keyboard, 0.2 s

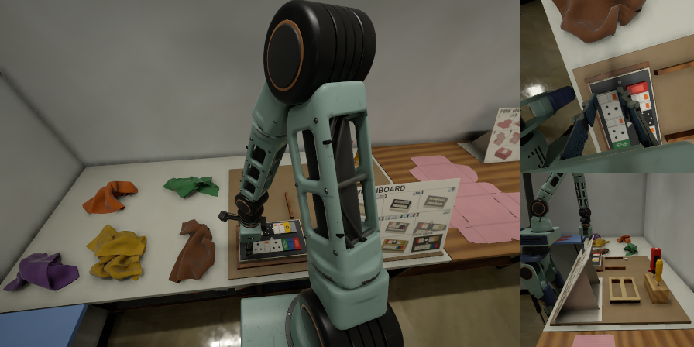R -45 684 296, -8 100 -1, -10 0 100, 43. Base. Camera 780, 0 72 69, 100 0 0

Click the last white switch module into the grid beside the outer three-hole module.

> f5 x9
